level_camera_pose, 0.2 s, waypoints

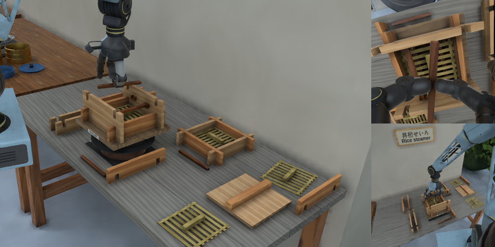R -206 574 1367, -1 100 3, -43 -4 90, 5, tips 0 -16 158, 30 95 176, 0 12 160, -30 95 176. Base. Camera 847, 3 46 89, 100 -6 0
R448643592499600503457496590005t500500500i500500500m500500500r500500500 B500500500

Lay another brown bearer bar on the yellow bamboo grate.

R444650599498600504434495575000t500503498m500495497
